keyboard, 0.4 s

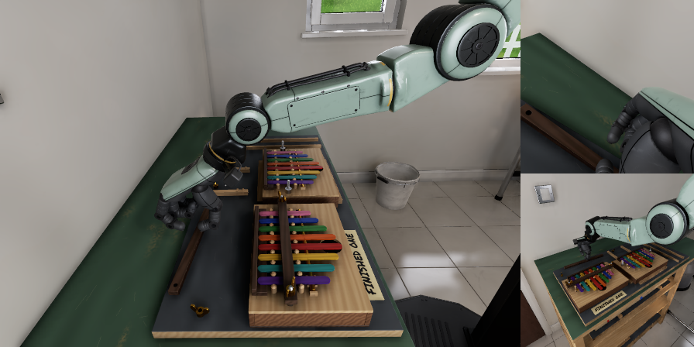R -150 384 440, 0 100 0, -100 0 9, 13, tips 22 34 129, 23 79 131, 8 53 89, -13 48 80. Camera 434, -1 50 86, 100 3 0

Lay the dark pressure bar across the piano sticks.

> d1 r1 w1
